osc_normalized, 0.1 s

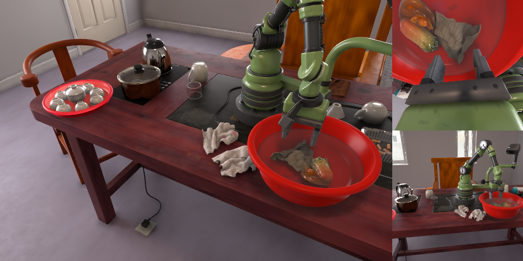R 173 227 114, 0 1 -100, 23 -97 -1, 60. Camera 784 471 593, -56 -57 -60, -69 72 -4

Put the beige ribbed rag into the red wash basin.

[-0.001, 0.000, 0.100, 0.000, 0.000, 0.000, -0.28]
